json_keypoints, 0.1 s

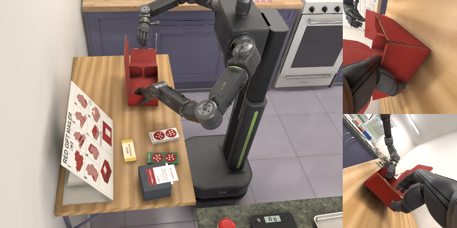R 467 -251 115, 18 56 -81, 0 82 57, 28, tips 13 19 104, 18 59 105, 3 61 105, -11 60 102, -23 66 92. L 512 108 21, 51 5 -86, -2 100 5, 4, tips 11 -33 102, 18 -49 103, 4 -50 103, -11 -51 102, -23 -52 92. Base. Camera 565 1305 1200, -12 -68 -72, -99 12 5
{"right": {"points": [446.3, -318.8, 212.0, 467.3, -271.1, 101.3, 467.6, -231.8, 128.7], "thumb": [12.7, 19.4, 104.4], "index": [17.6, 59.1, 105.0], "middle": [3.1, 60.7, 105.0], "ring": [-10.6, 59.5, 102.1], "little": [-22.9, 65.6, 91.6]}, "left": {"points": [450.0, 101.2, 123.3, 511.5, 119.9, 21.3, 512.0, 95.4, 20.0], "thumb": [11.5, -32.6, 102.3], "index": [17.6, -49.1, 103.3], "middle": [3.6, -50.3, 103.3], "ring": [-10.5, -50.9, 101.9], "little": [-23.0, -51.7, 92.2]}, "base": [0.0, 0.0, 0.000]}

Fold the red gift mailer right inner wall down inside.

{"right": {"points": [436.8, -329.4, 194.0, 480.4, -277.8, 92.6, 475.1, -243.8, 116.3], "thumb": [12.7, 22.7, 104.0], "index": [17.6, 58.0, 105.0], "middle": [3.0, 60.2, 105.1], "ring": [-10.6, 59.1, 102.1], "little": [-22.9, 61.8, 91.5]}, "left": {"points": [449.5, 100.9, 119.2, 510.6, 117.6, 16.7, 511.0, 97.2, 15.7], "thumb": [18.1, -52.9, 93.0], "index": [17.2, -40.8, 100.1], "middle": [3.8, -46.2, 101.6], "ring": [-10.2, -47.4, 100.8], "little": [-23.1, -51.9, 92.2]}, "base": [0.0, -0.2, 0.000]}
